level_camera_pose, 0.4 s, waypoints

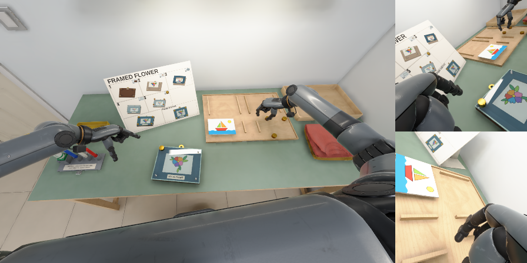R 359 637 515, 0 100 -1, -74 0 67, 20, tips 16 21 124, 26 72 125, 6 43 75, -13 40 67. L -289 538 278, 30 94 -17, -48 0 -88, 71, tips 17 13 122, 29 -105 124, 6 -44 75, -13 -41 66. Base. Head -9 57. Camera 1470, 0 84 54, 100 0 0
R590659379500600499426500567020t500500500i500500500m500500500r500500500 L428634319530594483452500412071t500500500i500500500m500500500r500500500 B500500500 E500500

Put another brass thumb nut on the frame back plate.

R604663384500600500427500568020t500499500 L428635319530594483452500412071i500500501m500500499
